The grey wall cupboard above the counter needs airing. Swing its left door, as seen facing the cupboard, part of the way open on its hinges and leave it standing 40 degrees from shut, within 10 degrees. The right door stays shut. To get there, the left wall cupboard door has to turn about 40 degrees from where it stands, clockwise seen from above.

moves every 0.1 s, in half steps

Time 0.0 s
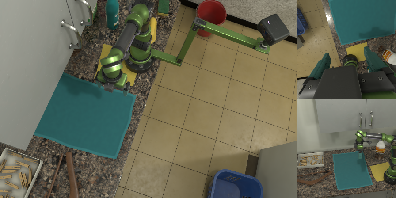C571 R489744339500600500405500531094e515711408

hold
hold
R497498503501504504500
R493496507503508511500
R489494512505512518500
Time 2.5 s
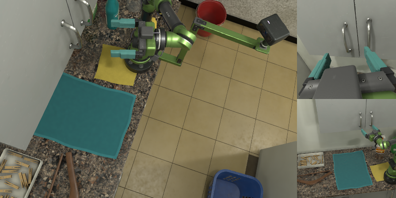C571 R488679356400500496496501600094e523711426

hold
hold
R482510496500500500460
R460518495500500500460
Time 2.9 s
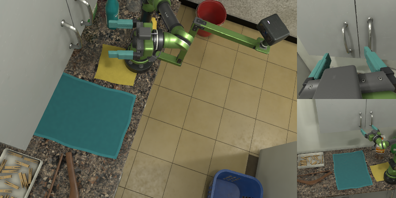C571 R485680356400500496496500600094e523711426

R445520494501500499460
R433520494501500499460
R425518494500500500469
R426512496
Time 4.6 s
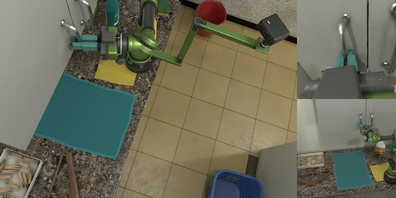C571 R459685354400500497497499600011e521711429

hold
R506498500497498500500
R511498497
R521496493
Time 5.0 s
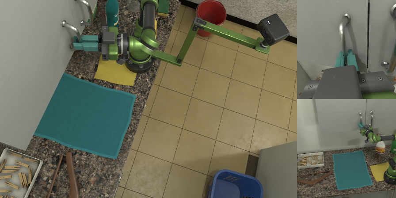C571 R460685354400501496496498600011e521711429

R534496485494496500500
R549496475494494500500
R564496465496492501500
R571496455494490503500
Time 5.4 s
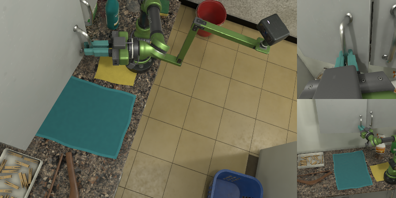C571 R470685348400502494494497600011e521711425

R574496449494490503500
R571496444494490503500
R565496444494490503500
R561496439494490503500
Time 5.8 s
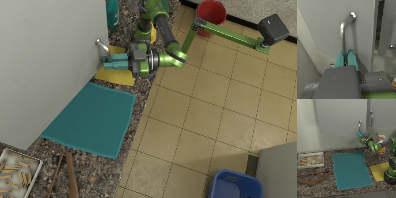C571 R483685338401502489489498599012e521711415

R560496435494492503500
R557496432494492503500
R551496430494490503500
R543496436494492503500
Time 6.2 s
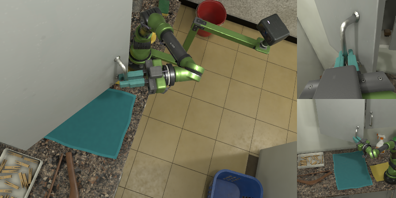C571 R496685322402502483483498598013e523713399

R536496443494494503500
R526496453494494503500e525516460
R519496463494494503500e524514473
R512496476
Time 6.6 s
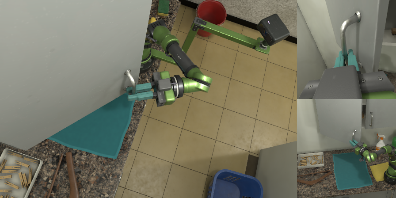C571 R502685313402501480480498598013e528717389

R507496484
hold
hold
R500496500
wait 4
R500494500
hold
hold
R500494500496498501521
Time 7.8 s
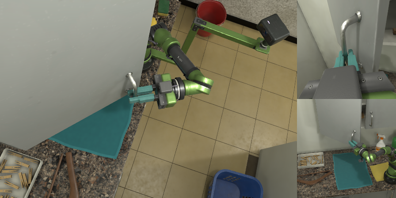C571 R502685311402501480480498598013e530718386

hold
hold
hold
hold
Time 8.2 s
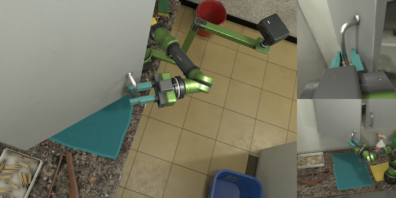C571 R502683312402500479479499598034e529718387

hold
R507502498
R516502501
R527502504
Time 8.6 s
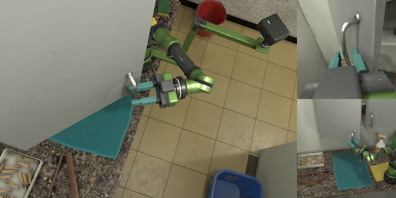C571 R504684312402500479479499598034e530718387

R544500506500498500500e530504504
R561500506500494500500e541506506
R576500504500490500500e543508505
R576500499500488500500
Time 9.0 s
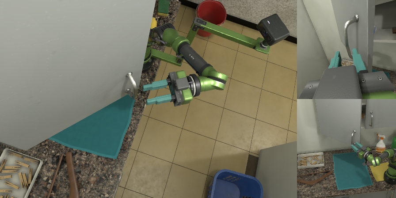C571 R517684313403500474474499597034e538720387

R568500496500488500500
R554500493500488500500
R537500494500490500500
R521500495
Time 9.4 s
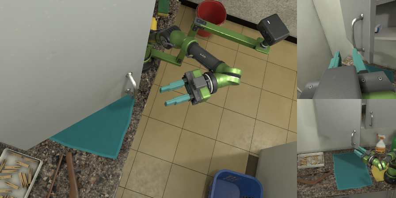C571 R529684312406500466466500594034e543722386

hold
R501500499
hold
hold
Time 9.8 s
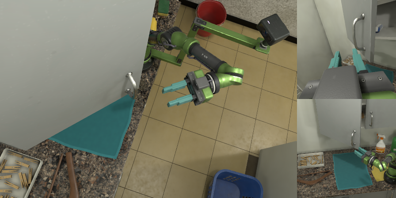C571 R530684311406500466466499594034e544723385

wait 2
R500502500
hold
R500502500
hold
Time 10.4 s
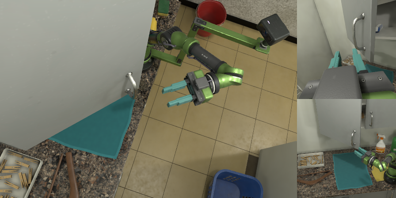C571 R530684311406500466466499594034e544723386

hold
hold
hold
hold
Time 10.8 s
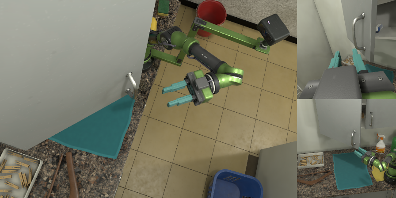C571 R530684311406500466466500594034e544723386

hold
hold
hold
hold
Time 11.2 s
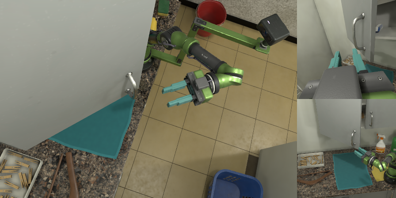C571 R530684311406500466466499594034e544723386

done
